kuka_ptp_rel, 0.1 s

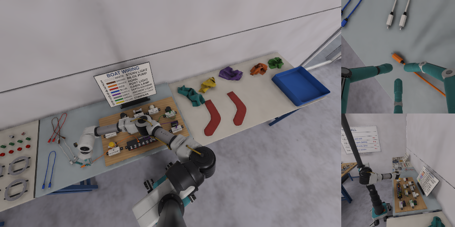R joints 70 -10 -88 53 -98 55 -24, 512 374 56, 5 50 -86, -9 -86 -50, 24, tips 0 -18 200, 16 9 200, -15 9 200. Torso joints 445. Base. Camera 34 -39 1099, 38 -27 -89, -59 -81 0

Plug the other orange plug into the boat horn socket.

PTP_REL {A1 -1.83, A2 0.92, A3 0.41, A4 0.47, A5 -0.36, A6 -3.24, A7 -0.89}
GRIP(23.4)
